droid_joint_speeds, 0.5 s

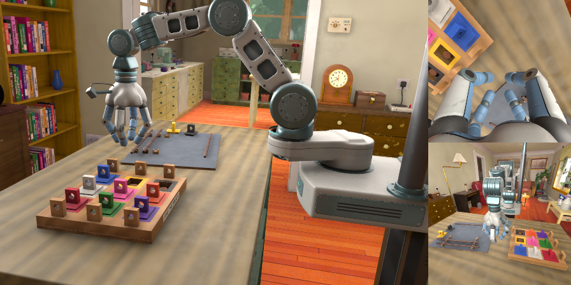R joints -24 24 32 80 -1 68 86, 662 69 102, 0 0 -100, 9 -100 0, 38, tips 0 -29 158, 28 0 158, 0 28 158, -29 0 158. Torso joints 585. Base. Camera 229 978 396, 19 -94 -29, -98 -21 4

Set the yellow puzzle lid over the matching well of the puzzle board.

[0.22, 0.20, 0.03, -0.04, 0.02, 0.00, -0.54, 0.76, 0.000, 0.000, 0.000, 0.000, 0.000, 0.000, 0.000, 0.000, 0.000, 0.000, 0.000, 0.000, 0.002, 0.000, 0.000, 0.000]
